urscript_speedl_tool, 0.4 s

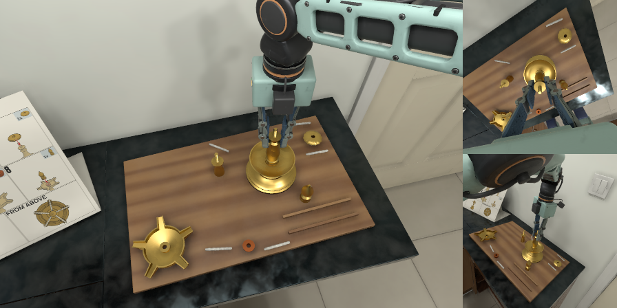R 62 505 370, -1 100 0, 100 1 -1, 24. Base. Camera 657, -4 83 55, 100 5 0

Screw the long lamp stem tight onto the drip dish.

speedl(in_tool([0.000, 0.002, 0.000, 0.00, 0.01, 1.57]), a=5)
rq_move(235)
set_base([0.000, 0.000, 0.000])
